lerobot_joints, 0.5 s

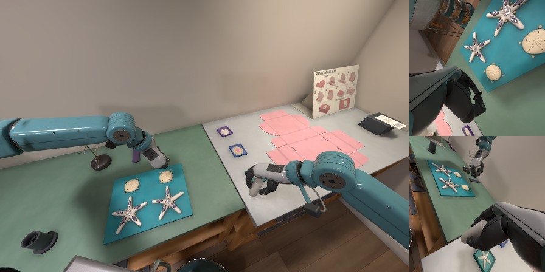R joints 41 49 -45 127 65 -66 1, 395 -120 120, -5 8 -100, 50 86 5, 21, tips 15 27 124, 21 64 125, 4 62 125. L joints 92 64 -99 121 79 -54 -86, 466 240 122, 68 7 -73, 51 67 54, 1, tips 18 -34 106, 19 -56 108, 7 -43 69. Torso joints 291. Base. Head 10 44. Camera 155 14 570, 71 13 -70, 18 -98 0
{"right_j1.pos": 41.4, "right_j2.pos": 49.1, "right_j3.pos": -45.2, "right_j4.pos": 126.9, "right_j5.pos": 64.9, "right_j6.pos": -66.4, "right_j7.pos": 0.6, "right_grip.pos": 22, "right_thumb_x.pos": 15.4, "right_thumb_y.pos": 27.3, "right_thumb_z.pos": 124.2, "right_index_x.pos": 21.0, "right_index_y.pos": 63.5, "right_index_z.pos": 125.4, "right_middle_x.pos": 4.4, "right_middle_y.pos": 62.5, "right_middle_z.pos": 124.8, "left_j1.pos": 91.7, "left_j2.pos": 64.1, "left_j3.pos": -99.3, "left_j4.pos": 120.7, "left_j5.pos": 78.6, "left_j6.pos": -54.1, "left_j7.pos": -86.4, "left_grip.pos": 1, "left_thumb_x.pos": 17.7, "left_thumb_y.pos": -34.0, "left_thumb_z.pos": 106.4, "left_index_x.pos": 18.6, "left_index_y.pos": -56.0, "left_index_z.pos": 107.8, "left_middle_x.pos": 6.5, "left_middle_y.pos": -43.3, "left_middle_z.pos": 68.7, "t1.pos": 290.6, "forward.pos": 0.0, "left.pos": 0.0, "turn_left.pos": 0.0, "pan.pos": 10.1, "tilt.pos": 44.1}

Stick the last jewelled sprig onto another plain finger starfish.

{"right_j1.pos": 41.4, "right_j2.pos": 49.1, "right_j3.pos": -45.2, "right_j4.pos": 126.9, "right_j5.pos": 64.9, "right_j6.pos": -66.4, "right_j7.pos": 0.6, "right_grip.pos": 6, "right_thumb_x.pos": 16.4, "right_thumb_y.pos": 35.3, "right_thumb_z.pos": 122.6, "right_index_x.pos": 21.1, "right_index_y.pos": 57.2, "right_index_z.pos": 123.9, "right_middle_x.pos": 4.6, "right_middle_y.pos": 60.7, "right_middle_z.pos": 124.2, "left_j1.pos": 89.9, "left_j2.pos": 62.9, "left_j3.pos": -99.1, "left_j4.pos": 121.7, "left_j5.pos": 73.2, "left_j6.pos": -50.9, "left_j7.pos": -81.0, "left_grip.pos": 0, "left_thumb_x.pos": 17.7, "left_thumb_y.pos": -36.4, "left_thumb_z.pos": 104.9, "left_index_x.pos": 18.4, "left_index_y.pos": -53.9, "left_index_z.pos": 106.9, "left_middle_x.pos": 6.4, "left_middle_y.pos": -43.3, "left_middle_z.pos": 68.7, "t1.pos": 290.7, "forward.pos": 0.0, "left.pos": 0.0, "turn_left.pos": 0.0, "pan.pos": 10.1, "tilt.pos": 44.1}
